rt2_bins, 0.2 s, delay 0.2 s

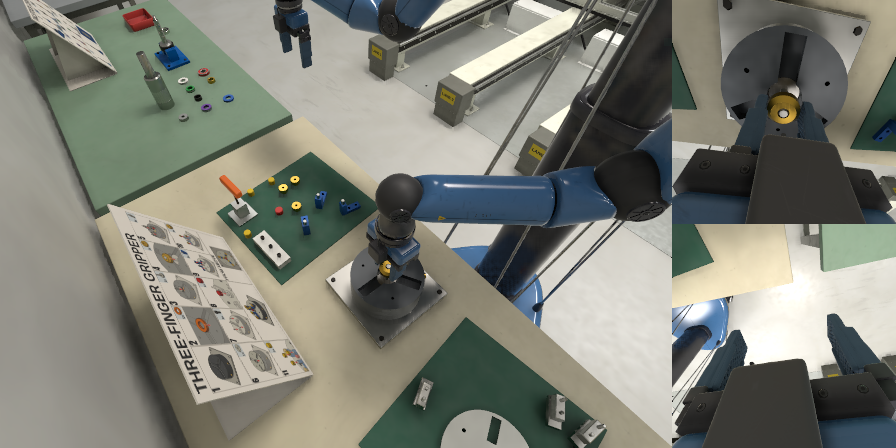R 242 -704 227, 0 0 -100, 0 -100 0, 94. L 431 -75 111, 0 0 -100, 0 -100 0, 37. Base. Camera 698 161 763, -31 -49 -82, -81 58 -5

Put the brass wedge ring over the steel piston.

0 128 128 128 128 128 128 0 128 128 120 128 128 128 165 128 128 128
